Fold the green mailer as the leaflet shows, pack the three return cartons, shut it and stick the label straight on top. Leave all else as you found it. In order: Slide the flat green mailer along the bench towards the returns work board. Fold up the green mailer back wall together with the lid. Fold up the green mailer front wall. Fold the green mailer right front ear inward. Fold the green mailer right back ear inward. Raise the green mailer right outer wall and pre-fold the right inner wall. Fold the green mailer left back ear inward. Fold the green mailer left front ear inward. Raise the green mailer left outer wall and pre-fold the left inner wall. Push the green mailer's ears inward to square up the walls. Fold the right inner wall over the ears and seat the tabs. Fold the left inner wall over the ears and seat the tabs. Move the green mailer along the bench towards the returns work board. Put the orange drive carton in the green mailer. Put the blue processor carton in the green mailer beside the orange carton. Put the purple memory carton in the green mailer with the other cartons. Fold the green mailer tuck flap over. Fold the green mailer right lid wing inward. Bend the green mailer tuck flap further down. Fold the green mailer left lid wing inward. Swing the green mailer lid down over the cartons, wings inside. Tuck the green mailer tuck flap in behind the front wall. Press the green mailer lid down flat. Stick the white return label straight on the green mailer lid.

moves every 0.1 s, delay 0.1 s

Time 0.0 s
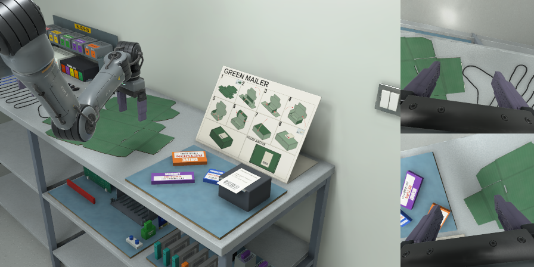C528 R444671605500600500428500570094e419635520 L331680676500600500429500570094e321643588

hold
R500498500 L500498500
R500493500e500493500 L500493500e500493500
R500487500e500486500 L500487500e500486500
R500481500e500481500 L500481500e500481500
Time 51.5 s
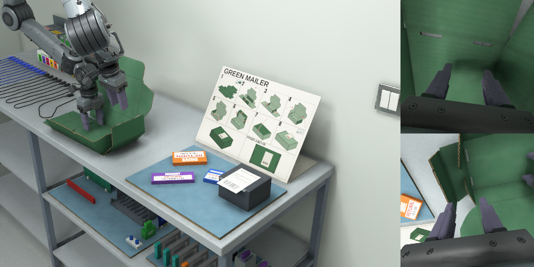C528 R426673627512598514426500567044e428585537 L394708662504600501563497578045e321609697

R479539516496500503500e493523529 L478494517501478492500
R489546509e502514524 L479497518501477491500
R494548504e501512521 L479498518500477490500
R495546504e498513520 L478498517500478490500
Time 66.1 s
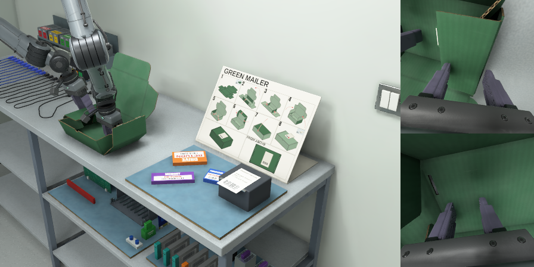C528 R420712634509599510427500568044e424600560 L392694662535593508432519570060e298604682

L501501498
L492497506500500501500
L484492513502499502484
L473486522504498504500
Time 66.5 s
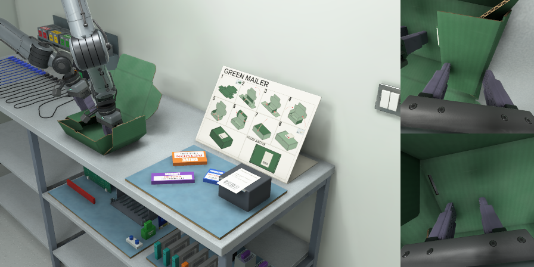C528 R420712634509599510427500568044e423600560 L392693662534594508432519570060e296603683

L465481528506497506500e480493519
L461478531506497508500e481493522
L466473528506498508500
L478466519506502507500
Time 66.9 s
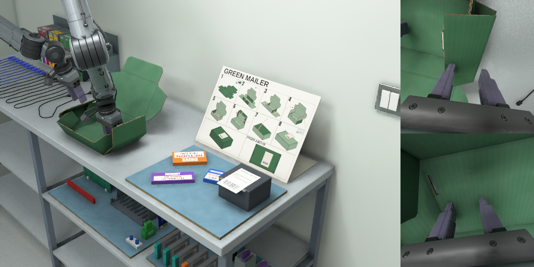C528 R420712634509599510427500568044e424600559 L379683674526595516428508569044e288600691

R497507498500499500460 L491464509505507507500
R496496498500499500460 L500475502503515508500
R496483497500500500460 L505488498501523508500
R499466499501500500461 L507496497500526507500
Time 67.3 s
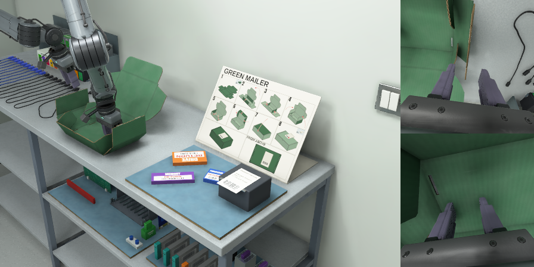C528 R419711633509599510426500567031e424599557 L376671677519597518441497580044e294602697

R501456499 L509500498500526506500
R499454499e507486480 L509501497499526505500
R498455497e504487482 L509501497499527505500
R498464487498500503500e497488479 L508501497499527504500
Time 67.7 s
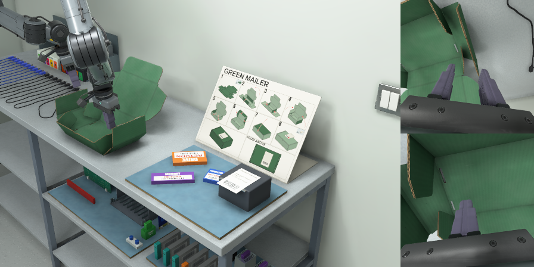C528 R419692633509599511426500567000e426593548 L380671676516598510478494597044e296602702

R498476475497500505500 L509502497498526503500
R498492468497500507500 L509503496498526503500
R498504466497500508500 L509504496498527502500
R499508470497500507500 L509506497498527501500
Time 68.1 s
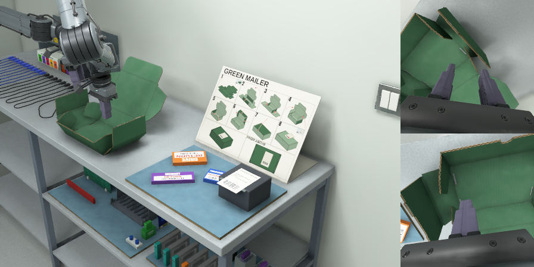C528 R417684622501600507426495568000e423588539 L384672674513599502519496598044e293602694

R498507475497500505500 L507510496498526501500
R499505486498500503500 L505519498498524501500
L503527499498521500500
R500500500 L501528499499517499500
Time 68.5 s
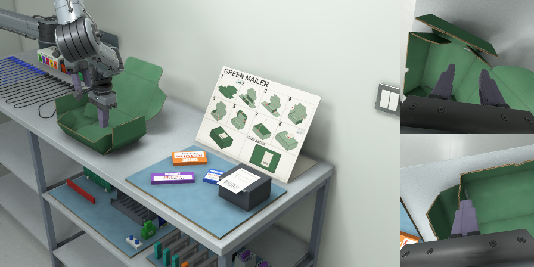C528 R416686613494600504427493568000e423586536 L387678673510599494555499584044e294602682

L500525499499512499500
L500515499499506500500
L500505499500502500500
hold
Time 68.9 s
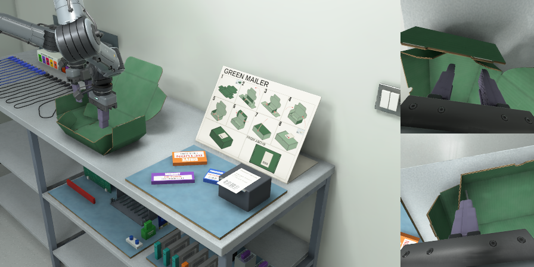C528 R416686613494600504427493568000e423586536 L387687672510599491567500574044e296603680

hold
hold
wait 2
R501501501 L501499500
hold
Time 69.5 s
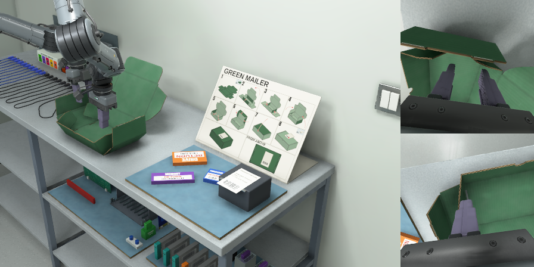C528 R416686613494600504427493568000e423586536 L387687672510599491567500574044e296603681

R500500501 L501500500
hold
hold
R505507495 L503506507500501500500
R509513491500501500500 L505511512
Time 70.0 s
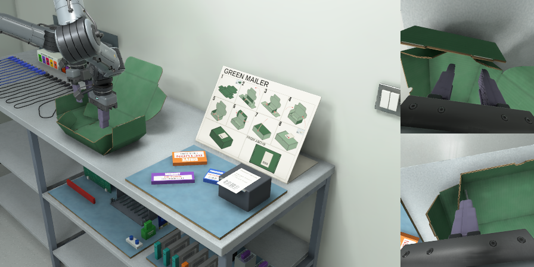C528 R417686613494600504427493568000e423586536 L387687673510599491567500574044e297603680

R509515493 L505513510
R504514497 L501513504500501500500
R502510504 L498509497
R503505508 L496504491
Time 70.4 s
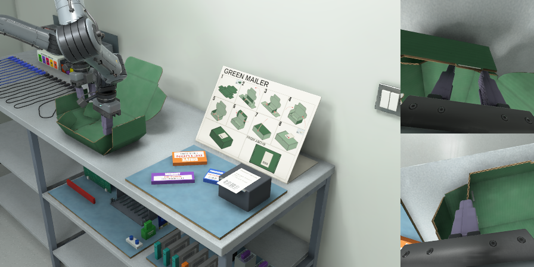C528 R420693611494600504427493568000e424587538 L389692676510599491569500573044e299604680

R503503510 L494504488
R503503510 L494504488
R503504510 L494505488
R503504509 L495505489
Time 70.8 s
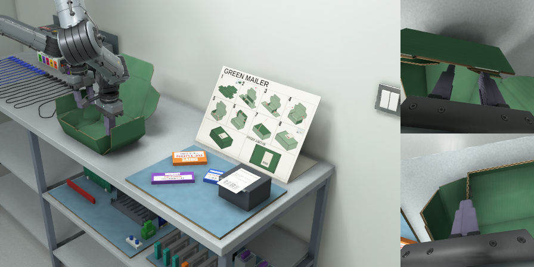C528 R421694615494600504427493568000e423590541 L387693671510599491568499573044e297603681

R504504508 L494505490
R504504509 L494505490
R505505508 L494506491
R505505506 L494506492
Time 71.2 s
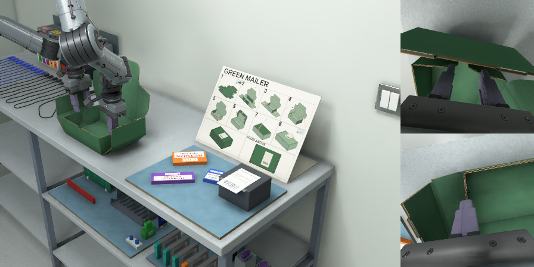C528 R423696619494600504427493568000e423592545 L384695667510599491569499573044e297603681

R503504504 L496507495
R501501501 L497508498e502501494
R501490499 L497507499499500501500
R501476499
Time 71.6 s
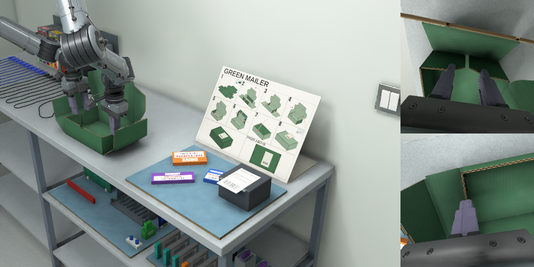C528 R424696620494600504427493568000e423593545 L383697665511599491568499573044e296603680

R500465499e504492491
R501459499500500500540
R508459496501500498540
R515465492502500497540
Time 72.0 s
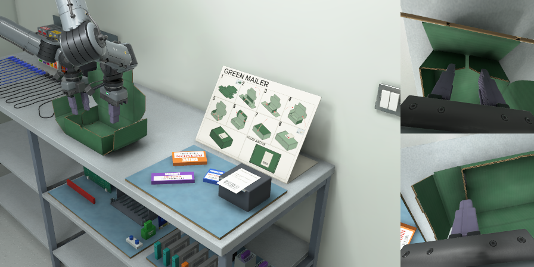C528 R425680620495600505427493568000e425589541 L383697665511599491568499573044e296603680

R529480485504501494540
R540495480507501492540
R545502477508500491540
R547502478508500490534
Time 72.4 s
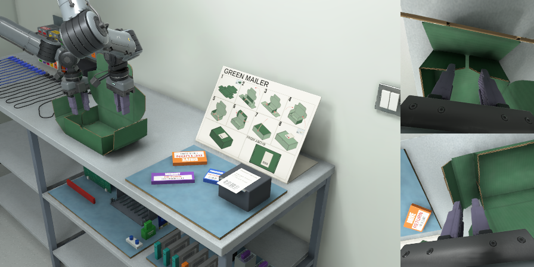C528 R439673613505599512427495569033e430575529 L383697665511599491568499573044e296603680

R546503479507500490500
R543507480507500490500
R531518485506501492500
R517528491505501494500
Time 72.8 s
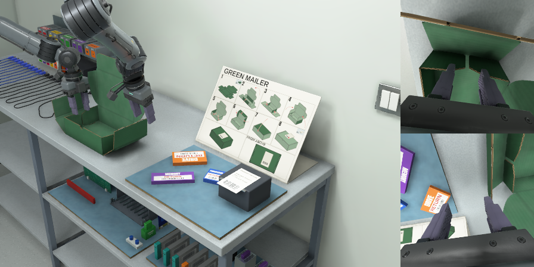C528 R458676603519596522427499568060e432567524 L383697665511599491568499573044e296603680

R506530497503500496500
R502525499
R500514500501500499500
R499505499
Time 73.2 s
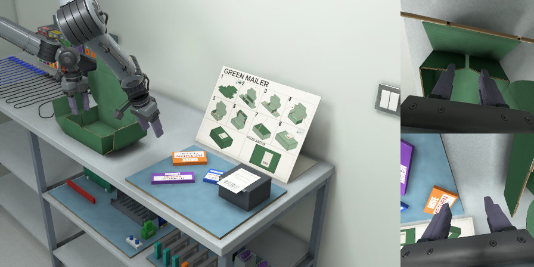C528 R461687602523594525427500568060e428573526 L383697665511599491568499573044e296603680

hold
hold
hold
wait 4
R490499507
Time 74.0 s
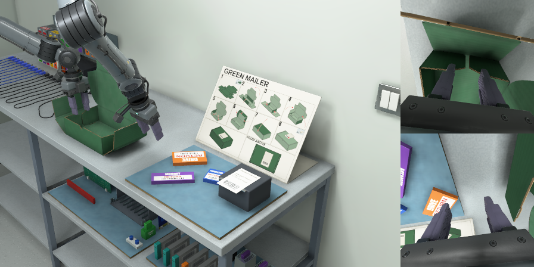C528 R460688602524594526427499568060e428573526 L383697665511599491568499573044e296603680

R481499516
R476500521501500500500
R476499522502500500500
R472498524505498501500
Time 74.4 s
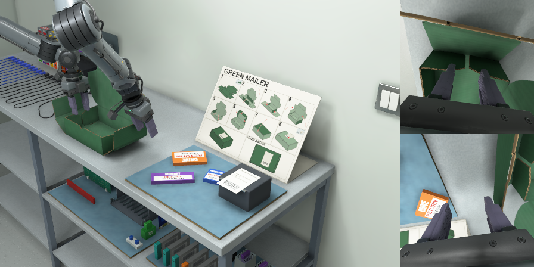C528 R453687609524593527427499568060e424577528 L383697665511599491568499573044e296603680

R470498527508497501500
R467502528509497502500e489511506
R468505527508497502500
R471509526506497502500
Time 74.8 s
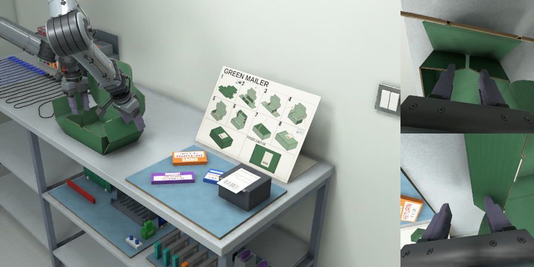C528 R440687622521590538425490565060e418582531 L383697665511599491568499573044e296603680

R472513525504497503500
R476513522503498502500
R481512517
R488516508498501498500
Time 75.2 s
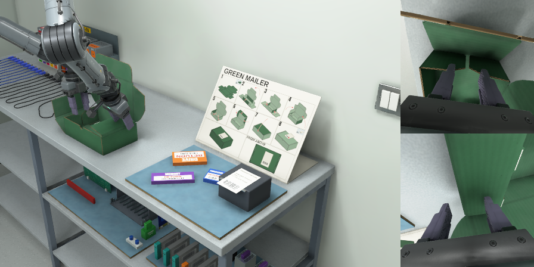C528 R429692632517588544423484562060e412589537 L383697665511599491568499573044e296603679

R496520500496503496500
R501522496494504494500
R504522493493505493500
R506519493495504494500
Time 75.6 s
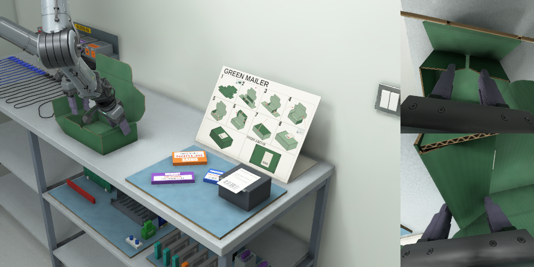C528 R428701633525589537425493566060e407595544 L383697665511599491568499573044e296603679

R507516492497502496460
R508511492499501497460
R507506493501500498460
R504502495
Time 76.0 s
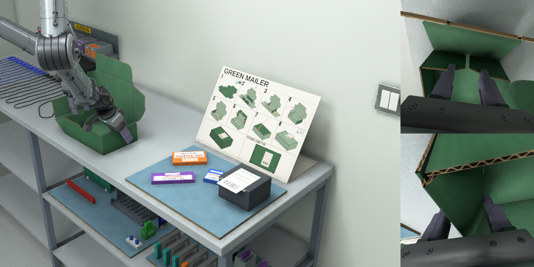C528 R431707630531589534427500568052e406596546 L383697665511599491568500573044e296603679

R503501496500500499472
R504504497
R502507498
R501505499500501500500
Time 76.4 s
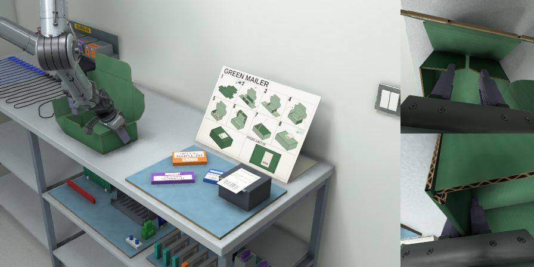C528 R431708629532588535427500568018e405597546 L383697665511599490569499573044e296603679

hold
hold
R501502500499500500491
hold
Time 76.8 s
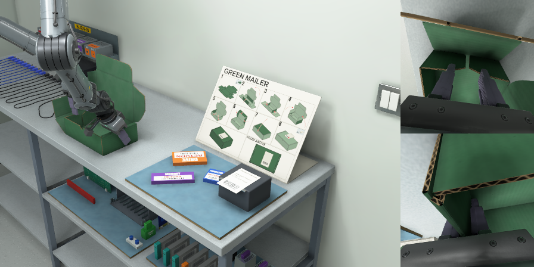C528 R431709629531588535427499569017e405597547 L384697665511599490569499573044e296603679

R500501500500500499500
hold
hold
hold
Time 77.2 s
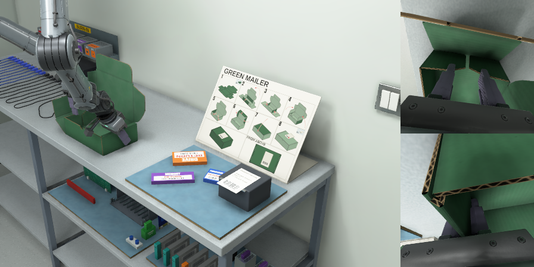C528 R432709629532588534427500569014e405597547 L384697665511599490569499573044e296603679

hold
hold
hold
hold
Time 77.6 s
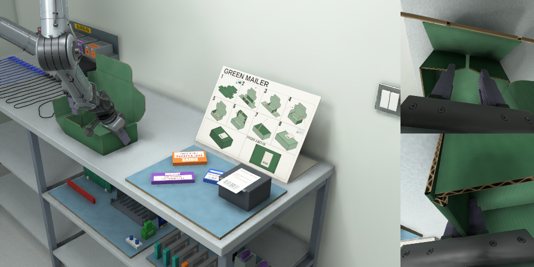C528 R432709629532588534427500569013e405597547 L384697665511599490569499573044e296603679

hold
hold
hold
R499501501500500501509
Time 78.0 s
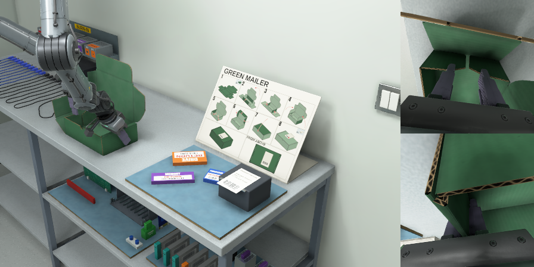C528 R432709629532588534427500568013e405597547 L384697665511599490569499573044e296603679

R499501500
R500502499
R500506499500500501490
R500511499500500500509
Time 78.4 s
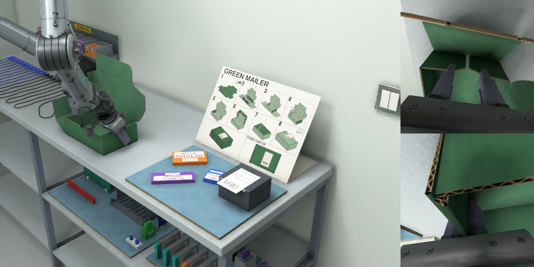C528 R432709629532588534427500569013e405597547 L383697665511599490569499573044e296603679

R500515499
R500518499
R499519499
hold
